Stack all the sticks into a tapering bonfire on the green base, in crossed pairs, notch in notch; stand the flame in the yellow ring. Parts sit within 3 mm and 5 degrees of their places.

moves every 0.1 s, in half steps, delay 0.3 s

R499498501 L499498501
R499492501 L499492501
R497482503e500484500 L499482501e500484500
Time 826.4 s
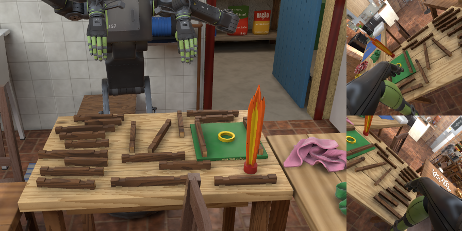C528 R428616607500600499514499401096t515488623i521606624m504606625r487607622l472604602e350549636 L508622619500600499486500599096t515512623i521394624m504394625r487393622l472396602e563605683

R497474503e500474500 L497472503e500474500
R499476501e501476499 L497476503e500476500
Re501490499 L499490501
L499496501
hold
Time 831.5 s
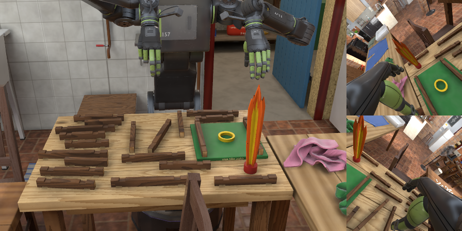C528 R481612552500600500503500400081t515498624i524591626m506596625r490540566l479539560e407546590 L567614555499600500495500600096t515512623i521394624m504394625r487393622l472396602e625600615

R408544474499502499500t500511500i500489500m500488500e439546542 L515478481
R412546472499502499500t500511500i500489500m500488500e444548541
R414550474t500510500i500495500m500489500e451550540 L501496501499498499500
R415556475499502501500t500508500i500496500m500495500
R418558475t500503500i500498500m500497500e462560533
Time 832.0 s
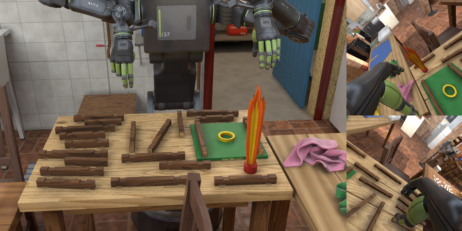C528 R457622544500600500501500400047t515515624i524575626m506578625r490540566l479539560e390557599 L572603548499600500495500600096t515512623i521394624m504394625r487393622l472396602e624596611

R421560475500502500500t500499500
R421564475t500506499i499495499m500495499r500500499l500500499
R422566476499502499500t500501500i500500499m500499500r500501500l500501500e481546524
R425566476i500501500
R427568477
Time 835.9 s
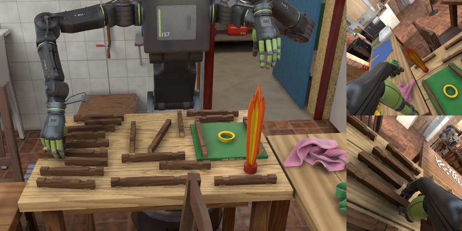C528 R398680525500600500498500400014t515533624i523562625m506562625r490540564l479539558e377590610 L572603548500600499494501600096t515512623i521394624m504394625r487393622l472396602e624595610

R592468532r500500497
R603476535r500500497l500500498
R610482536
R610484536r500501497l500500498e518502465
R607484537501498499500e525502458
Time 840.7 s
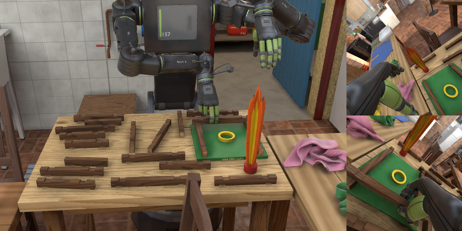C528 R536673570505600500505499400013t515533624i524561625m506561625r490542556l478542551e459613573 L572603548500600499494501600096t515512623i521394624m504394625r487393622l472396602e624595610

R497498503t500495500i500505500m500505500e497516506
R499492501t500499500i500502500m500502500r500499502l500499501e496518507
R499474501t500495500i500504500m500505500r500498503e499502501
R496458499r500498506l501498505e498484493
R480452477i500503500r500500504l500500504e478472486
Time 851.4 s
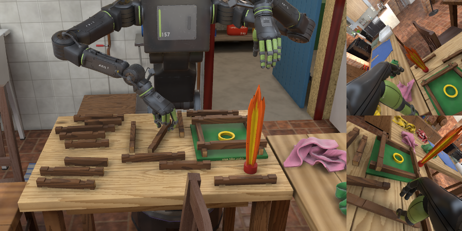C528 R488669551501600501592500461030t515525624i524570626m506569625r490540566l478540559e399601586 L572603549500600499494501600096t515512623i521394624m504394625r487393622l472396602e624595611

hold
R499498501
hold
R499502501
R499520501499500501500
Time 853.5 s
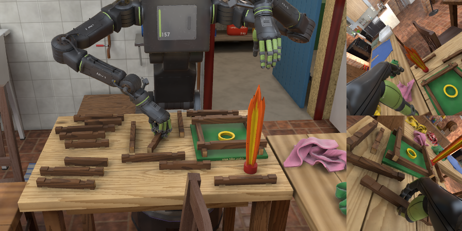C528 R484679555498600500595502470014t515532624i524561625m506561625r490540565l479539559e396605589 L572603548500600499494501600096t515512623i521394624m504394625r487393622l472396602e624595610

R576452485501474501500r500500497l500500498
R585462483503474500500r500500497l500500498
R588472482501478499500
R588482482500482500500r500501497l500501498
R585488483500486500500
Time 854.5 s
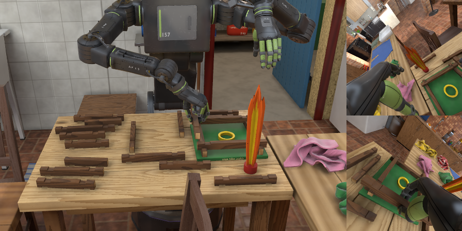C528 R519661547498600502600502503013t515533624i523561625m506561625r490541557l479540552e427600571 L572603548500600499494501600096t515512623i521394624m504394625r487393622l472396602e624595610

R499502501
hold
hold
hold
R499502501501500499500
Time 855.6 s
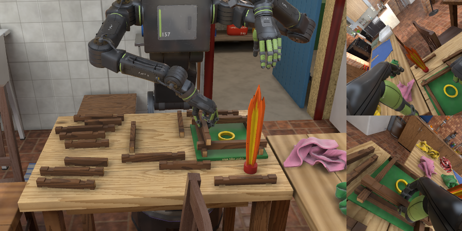C528 R525666546499600503600501506013t515533624i523561625m506561625r490542556l478542551e435604570 L572603548500600499494501600096t515512623i521394624m504394625r487393622l472396602e624595610

hold
hold
R499500501t501507498i500496499m500496499
Rt501500500i500499500m500499500
Rt500498500i500502500m500502500
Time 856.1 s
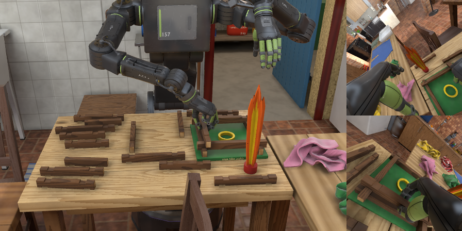C528 R525668546499600503600501505013t515533624i523561625m506561625r490542556l478542551e435605570 L572603548500600499494501600096t515512623i521394624m504394625r487393622l472396602e624595610

Rt500496500i500505500m500505500
hold
R497492503i500503500
R497474503t500498500i500502500m500502500r500500503l500498504
R494458500500498500500m500502500r500499504l500499503
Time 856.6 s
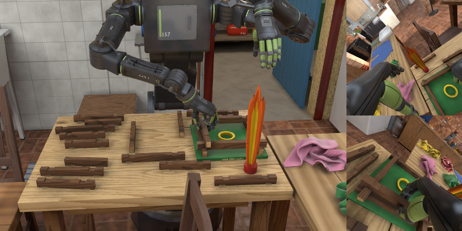C528 R525668546499600503600501505020t515530624i523564625m507564625r490542556l478542551e435605571 L572603548500600499494501600096t515512623i521394624m504394625r487393622l472396602e624595610

R482456505500486500500t500498500r500498508l501498506
R464460510499474499500i500501500
R440470513499466499500l500500503
R419480516500464500500r500500502l500500502e452496511
R405488519500462500500r500500502l500500502e443494516
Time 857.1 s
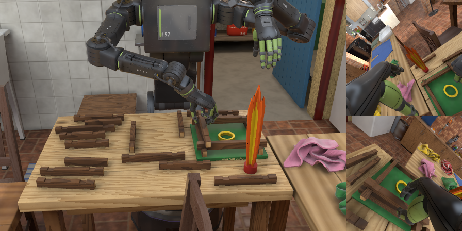C528 R523661547499600503599501513025t515527624i524567625m507568625r490540562l478540556e433602570 L572603548499600499494501600096t515512623i521394624m504394625r487393622l472396602e624595610

R401492521500462500500l501499502e442498520
R396500523500462500500e440500525
R392504524500462500500
R391506523500462500500
R391508523500462500500
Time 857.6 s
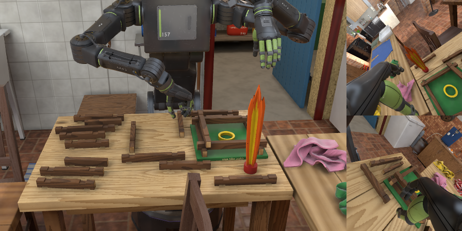C528 R500657551499600502589500545026t515526624i524568625m507568625r490540566l479539559e419601574 L572603548500600499494501600096t515512623i521394624m504394625r487393622l472396602e624595610

R391512523499464501500e452496530
R392514522500464503500e455492529
R392514522501462501500e461496529
R394514523500462500500e461496532
R394516523500462500500e462494533
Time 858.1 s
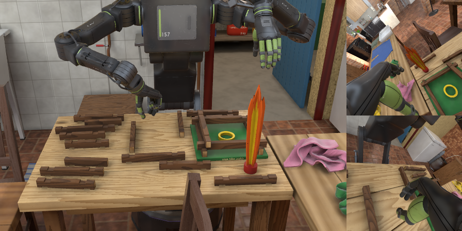C528 R470659557499600500568501573026t515526624i524568625m507568625r490540566l479539560e403601583 L572603548500600499494501600096t515512623i521394624m504394625r487393622l472396602e624595611

R395518521500462500500e465496533
R398518521499462501500e468498533
R401518521499462501500e472492528
R405516519500462500500
R408516519500464500500
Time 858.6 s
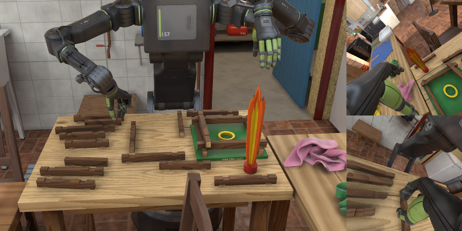C528 R441664562500600500538500593026t515526624i524568625m507568625r490540566l479539560e391599592 L572603548500600499494501600096t515512623i521394624m504394625r487393622l472396602e624595611

R419514519501466501500
R429510517501470501500
R444504512499478501500
R461500508499486501500
R482498505500492500500
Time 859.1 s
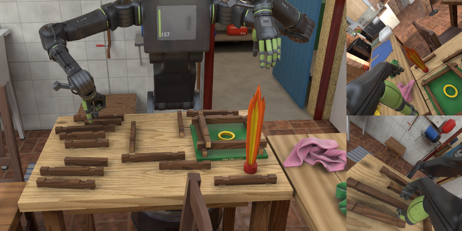C528 R417668568500600500505500600026t515526624i524568625m507568625r490540566l479539560e384598601 L572603548500600499494501600096t515512623i521394624m504394625r487393622l472396602e624595610

R495498503
hold
hold
hold
hold
R504498501
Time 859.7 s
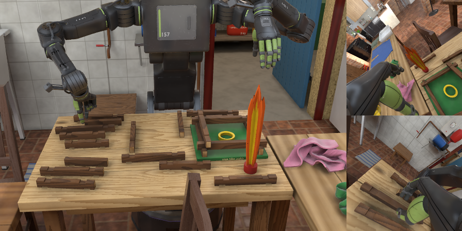C528 R410669569500600500496500600026t515526624i524568625m507568625r490540566l479539560e381597604 L572603548500600499494501600096t515512623i521394624m504394625r487393622l472396602e624595610

hold
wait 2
R500518503
R499536504
R499540504
R499534504t500504500i500495500m500495500
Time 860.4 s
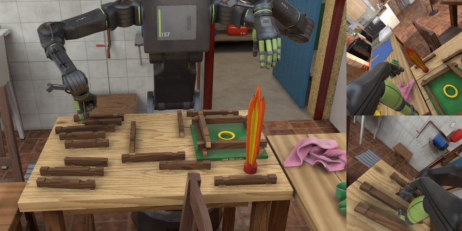C528 R410669569500600500496500600026t515526624i524568625m507568625r490540566l479539560e381597604 L572603548500600499494501600096t515512623i521394624m504394625r487393622l472396602e624595610

R500524503t500509500i500491500
R501516501i500496500
Rt500502500i500496500m500495500
R500500503t500496500i500501500m500495500
Rt500504499i499496499m499498499
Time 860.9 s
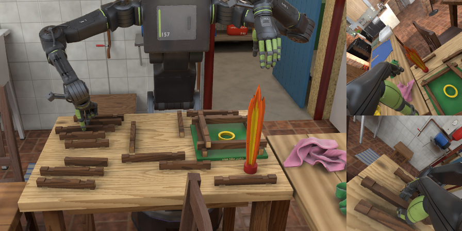C528 R410678569500600500496500600020t515529624i524564625m507564625r490540566l479539560e383601603 L572603548500600499494501600096t515512623i521394624m504394625r487393622l472396602e624595610

Rt501513496i499494498m499497498r500500497l500500498
Rt502520494i499492497m499496497
R500496503t502517495r500500497l501500497
R500480503t502515495i499492497m500494497r500500497l501501497
R504462501m500493497r500500497e497480497
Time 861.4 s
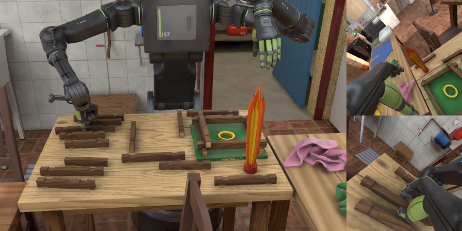C528 R410679569500600500495500600015t515532624i523561625m506561625r490540566l479539559e383601603 L572603548500600499494501600096t515512623i521394624m504394625r487393622l472396602e624595610

R523442499r500500497l500500498
R545430495500504500500r500500497l500500498
R572438492501512501500
R593452489501518501500r500501497l500501498
R606464487500522500500
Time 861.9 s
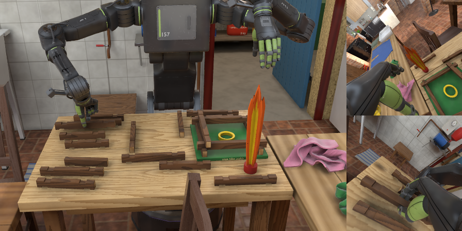C528 R412672569500600500496500600013t515533624i524561625m506562625r490540561l479540555e382598603 L572603548500600499494501600096t515512623i521394624m504394625r487393622l472396602e624595610

R607472488500526500500
R608478490500530500500i498491498r500501499l500501498e542504457 L500498503
R607482488500532500500e543502458
R607486488500534500500e545504459
R608488487499536499500i499491497r499501499e549510460
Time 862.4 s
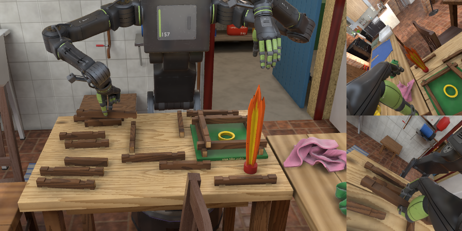C528 R436660566499600500513500599013t515533624i524561625m506562625r490541557l479541552e389598593 L572603548500600500494500600096t515512623i521394624m504394625r487393622l472396602e624595610

R607488488499538499500e548508465
R607488488499538499500e548506468
R606490487500538500500e553508467
R607492486500538500500e554504470
R606494487499538499500
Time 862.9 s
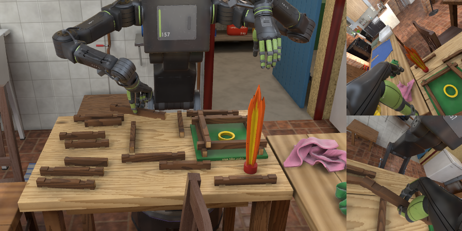C528 R466657562499600501544500590013t515533624i524561625m506562625r490542556l478541551e402599583 L572603548500600499494501600096t515512623i521394624m504394625r487393622l472396602e624595610

R606494487497538500500
R607496488499540499500
R607496488499540499500e564500477
R606498487500538500500e567496479
R604498486499538499500e574498480
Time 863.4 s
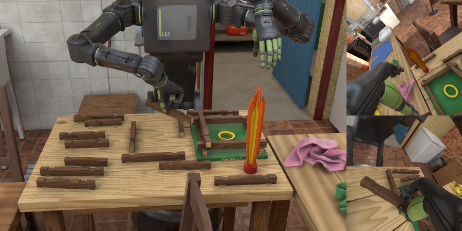C528 R496655558498600501572501569013t515533624i524561625m506562625r490542556l478541551e417601574 L572603548500600499494501600096t515512623i521394624m504394625r487393622l472396602e624595611

R606500487499536499500e576496485
R606502487497534500500
R607502486497534500500
R604504486499532499500
R604508486499528499500e597496506
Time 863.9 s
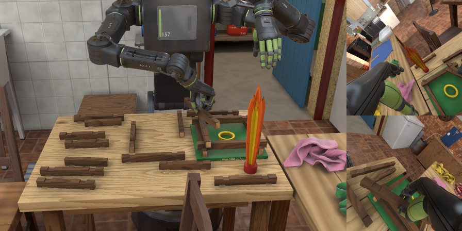C528 R526655555498600502592501539013t515533624i524561625m506562625r490542556l478541551e437600569 L572603548500600499494501600096t515512623i521394624m504394625r487393622l472396602e624595610

R603512487497526500500
R593516486497520500500
R576522490499514499500
R551524492
R527524494496504499500
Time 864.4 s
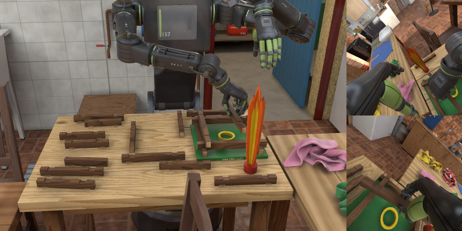C528 R555657551499600503599501512013t515533624i524561625m506562625r490542556l478541551e463599570 L572603548500600499494501600096t515512623i521394624m504394625r487393622l472396602e624595610

R508516497
hold
R496498502t501514496i498491497m500494498r500501500
hold
R497498503
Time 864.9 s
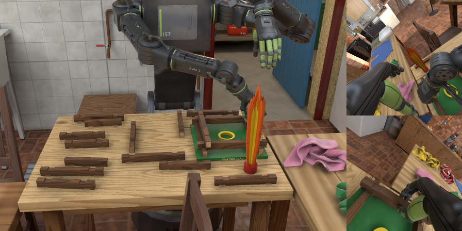C528 R569663549499600502600501505013t515533624i524561625m506562625r490542556l478541551e477603575 L572603548500600499494501600096t515512623i521394624m504394625r487393622l472396602e624595610

hold
R495498503
hold
hold
hold
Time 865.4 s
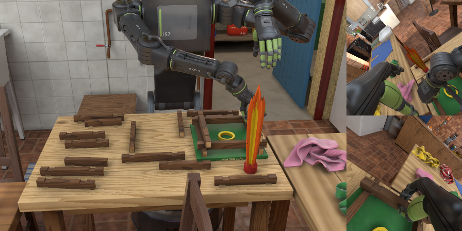C528 R569663549499600502600501505013t514533624i523561625m507562625r490543556l478541551e477603575 L572603548500600499494501600096t515512623i521394624m504394625r487393622l472396602e624595610

R496498502500502500500
R496502502499504499500
R497506500497504500500
R499510501
R499512504500502500500
R497512503
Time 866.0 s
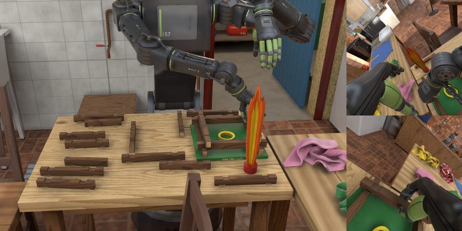C528 R568664548500600501600500503013t514533624i523561625m507562625r490543556l478541551e476603575 L572603548500600499494501600096t515512623i521394624m504394625r487393622l472396602e624595610

R496506502
hold
hold
R497500503t501507498i500495498m500497499
Rt500499500i500499500m500499500
